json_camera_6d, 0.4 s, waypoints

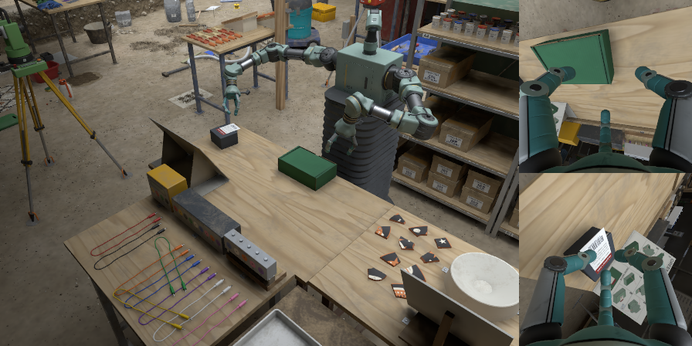R -144 -341 2312, 8 97 -22, -38 -17 -91, 31, tips 0 -24 147, 20 12 147, -20 12 146. L 349 -117 1859, -20 71 67, 88 44 -20, 96, tips 0 56 147, 48 -29 147, -48 -28 147. Base. Camera 2030, -4 -80 -60
{"right": {"position": [-0.144, -0.341, 2.312], "rotation": [0.920, -0.160, -0.359, -0.384, -0.174, -0.907], "gripper": 0.031, "thumb": [0.000, -0.024, 0.147], "index": [0.020, 0.012, 0.147], "middle": [-0.020, 0.012, 0.146]}, "left": {"position": [0.349, -0.117, 1.859], "rotation": [0.434, -0.552, 0.712, 0.878, 0.436, -0.197], "gripper": 0.096, "thumb": [0.000, 0.056, 0.147], "index": [0.048, -0.029, 0.147], "middle": [-0.048, -0.028, 0.147]}, "base": [0.000, 0.000, 0.000]}

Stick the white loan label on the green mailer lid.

{"right": {"position": [-0.139, -0.314, 2.337], "rotation": [0.843, -0.293, -0.451, -0.537, -0.397, -0.745], "gripper": 0.032, "thumb": [0.000, -0.024, 0.146], "index": [0.021, 0.012, 0.146], "middle": [-0.020, 0.012, 0.146]}, "left": {"position": [0.349, -0.117, 1.859], "rotation": [0.434, -0.551, 0.713, 0.878, 0.437, -0.196], "gripper": 0.096, "thumb": [0.000, 0.056, 0.147], "index": [0.048, -0.029, 0.147], "middle": [-0.048, -0.028, 0.147]}, "base": [0.000, 0.000, 0.000]}
